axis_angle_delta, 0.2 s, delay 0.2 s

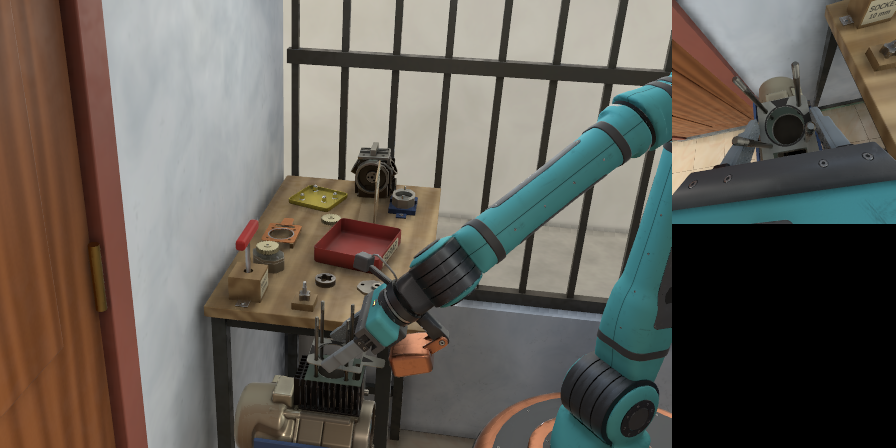R 581 153 36, 70 -11 -70, -16 -99 0, 71. Base. Camera 590 1138 712, 0 -91 -42, -100 -1 3

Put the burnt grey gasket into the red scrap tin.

position: 0.0 -0.1 5.3; rotation: -0.08 -0.99 0.11 0.3; gripper: 6.1
base: 0.0 0.0 0.0
